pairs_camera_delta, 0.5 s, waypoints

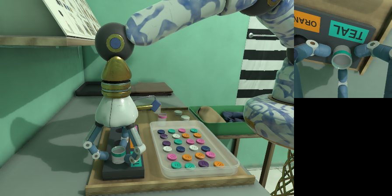R -66 135 420, -2 96 29, -16 28 -95, 44, tips 0 -31 132, 26 15 132, -26 15 132. Base. Camera 1092, 2 -96 -28

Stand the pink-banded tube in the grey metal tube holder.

position x=+30 y=-47 z=+48 grip=+1 thumb thumb_x=+0 thumb_y=+0 thumb_z=+0 index index_x=+0 index_y=+0 index_z=+0 middle middle_x=+0 middle_y=+0 middle_z=+0 | base forward=+0 left=+0 turn_left=+0.0
